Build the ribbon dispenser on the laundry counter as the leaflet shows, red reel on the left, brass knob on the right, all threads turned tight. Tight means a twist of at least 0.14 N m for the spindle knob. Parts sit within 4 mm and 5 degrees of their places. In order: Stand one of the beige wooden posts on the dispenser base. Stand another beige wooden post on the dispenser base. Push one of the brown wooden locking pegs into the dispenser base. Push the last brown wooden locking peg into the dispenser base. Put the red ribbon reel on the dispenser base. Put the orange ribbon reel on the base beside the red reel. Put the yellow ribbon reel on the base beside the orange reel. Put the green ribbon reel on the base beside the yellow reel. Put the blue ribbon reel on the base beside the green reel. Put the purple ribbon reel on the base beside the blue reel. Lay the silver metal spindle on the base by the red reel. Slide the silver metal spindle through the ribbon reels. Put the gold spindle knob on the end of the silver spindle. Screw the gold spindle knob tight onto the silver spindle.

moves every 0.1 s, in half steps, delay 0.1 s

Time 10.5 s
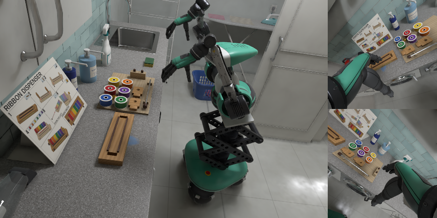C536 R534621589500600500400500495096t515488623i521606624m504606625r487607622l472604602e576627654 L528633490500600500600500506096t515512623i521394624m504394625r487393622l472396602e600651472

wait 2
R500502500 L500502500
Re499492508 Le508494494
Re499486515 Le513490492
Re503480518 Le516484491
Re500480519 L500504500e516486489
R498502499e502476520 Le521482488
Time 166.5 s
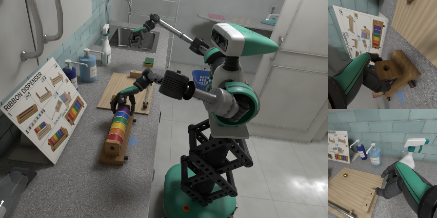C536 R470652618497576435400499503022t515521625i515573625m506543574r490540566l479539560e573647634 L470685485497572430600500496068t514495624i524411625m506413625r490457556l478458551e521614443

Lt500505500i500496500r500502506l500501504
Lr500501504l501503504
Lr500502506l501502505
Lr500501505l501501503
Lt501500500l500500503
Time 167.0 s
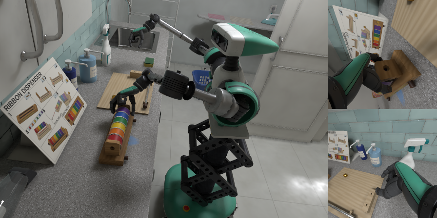C536 R470652618497576435400499503022t515521625i515573625m506543574r490540566l479539560e573647634 L470685485497572430600500496080t514501624i524405626m506406625r490459561l478461556e521614443

hold
Lr500500501l500500501
L502498501
L501490503
L502478507
L504460514504500499500
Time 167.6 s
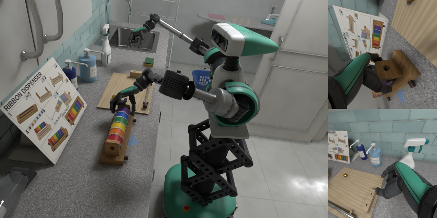C536 R470652618497576435400499503022t515521625i515573625m506543574r490540566l479539560e573647634 L470684485497572430600500496080t515501624i524406626m506406625r490460566l478461559e522613443

L507446523509500499500
L515444543517500499500e509478505
L523452558523500499500e507480511
L525468559522500499500
L521480545515500499500
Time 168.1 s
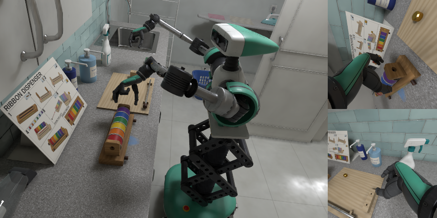C536 R470652618497576435400499503022t515521625i515573625m506543574r490540566l479539560e573647634 L473673494497579439600500496080t515501624i524406626m506406625r490460566l478461559e523609444

L513494525509500499500
hold
hold
hold
hold
Lt500501500i499498500m499506499
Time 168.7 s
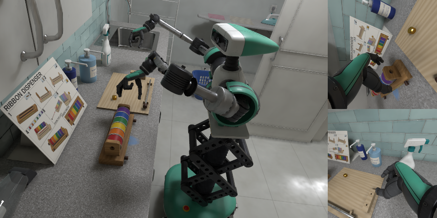C536 R470652618497576435400499503022t515521625i515573625m506543574r490540566l479539560e573647634 L476670501498584445600500496080t515501624i524406626m506406625r490460566l478461559e523608445

Lt500504500i496495500m498527491
Lt500508499i493491499m499542474
Lt500510499i493491498m500541460
Lm501525459
Lm500509478
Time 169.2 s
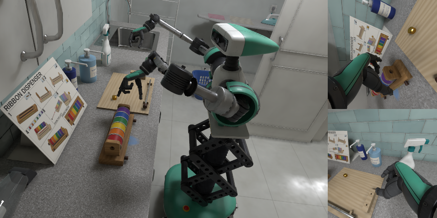C536 R470652618497576435400499503022t515521625i515573625m506543574r490540566l479539560e573647634 L476670501498584445600500496071t515510623i517396624m505452593r490460566l478461559e523608445

Lm501502489
Lm500500496
hold
Rt500499500i500502501m500500501
Rt500491501i501511502m499500513
Rt499480501i503521501m498516536
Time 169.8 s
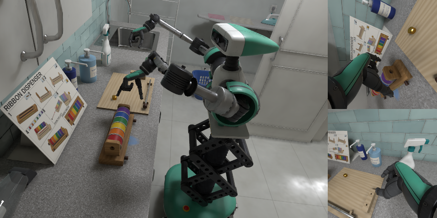C536 R470652618497576435400499503023t515521625i515573625m506543574r490540566l479539560e573647634 L476670501498584445600500496072t515512623i516394624m506456575r490460566l478461559e523608445

Rt500472499i507527499m498547548
Rt500475497i505519498m499560537
Ri506513497m502543515
Rm502524501
Rm502509499
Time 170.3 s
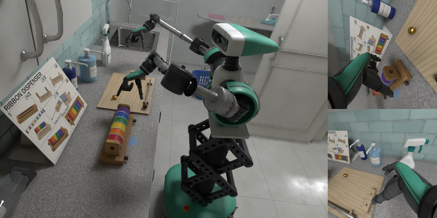C536 R470652618497576435400499503095t515490623i522602626m505597626r490540566l479539560e573647634 L476670501498584445600500496072t515512623i516394624m506456575r490460566l478461559e523608445

Ri501503499
Ri500503499
L501500503t500492502i499509502
L509500518504500499500t500487502i499514502
L517502537511500499500t500485500i499517497
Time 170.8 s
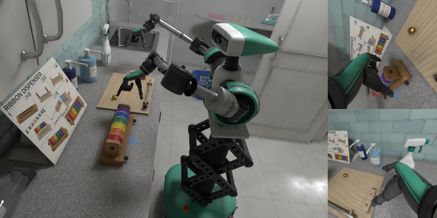C536 R470652618497576435400499503096t515488623i524605625m506606625r490540566l479539560e573647634 L476670501498584445600500496070t515511623i515396624m506456575r490460566l478461559e523608445

L530504563522500499500t500488496i500512493
L540508583530500499500t500491492i500511486e494508530
L545514591534500499500t500489485i501511486e493512534
L547520594536502499500t501490486i502511490e492516529
L546528589537502498500t501489489i502510495e490524530
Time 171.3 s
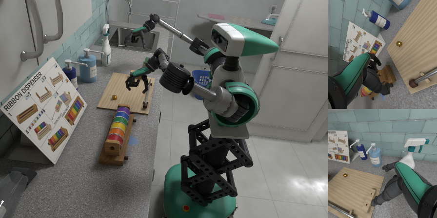C536 R470652618497576435400499503096t515488623i524605624m506606625r490540566l479539560e573647634 L484673518499593463600500496037t515490617i515420612m506456575r490460566l478461559e522611451

L545538587537502498500t501489495i501508499e489528526
L543548580537500498500t501492498
L539560568532500498500t500497500
L527558547523500499500
L515546526515502499500
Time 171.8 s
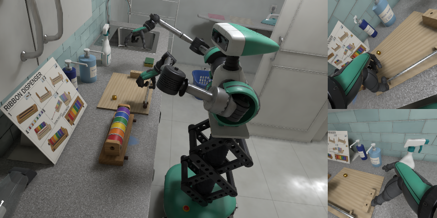C536 R470652618497576435400499503096t515488623i524605624m506606625r490540566l479539560e573646634 L495684541500600493600500495017t517476606i517431608m506456574r490460566l478461559e519619458

L507524511
L504508501504500499500t501497499i501505498m500500499r500500499
Lt500499500i500501500m501500500r500500501
Lt500499499i500503499r499500500
Lt500499500i499498500r500500501
